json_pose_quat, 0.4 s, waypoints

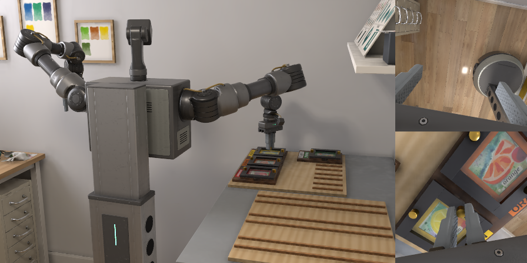R 531 -404 81, 0 0 -100, -84 55 0, 13. L 376 515 231, 0 0 -100, 0 -100 0, 110. Base. Camera -1501 -814 650, 91 34 -23, 35 -94 -1
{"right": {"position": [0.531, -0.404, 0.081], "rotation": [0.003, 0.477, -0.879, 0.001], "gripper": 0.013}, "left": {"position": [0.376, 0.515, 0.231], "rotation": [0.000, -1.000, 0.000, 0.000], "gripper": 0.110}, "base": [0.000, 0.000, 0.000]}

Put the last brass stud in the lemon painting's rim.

{"right": {"position": [0.589, -0.335, 0.075], "rotation": [0.000, 0.477, -0.879, 0.001], "gripper": 0.000}, "left": {"position": [0.377, 0.515, 0.231]}}
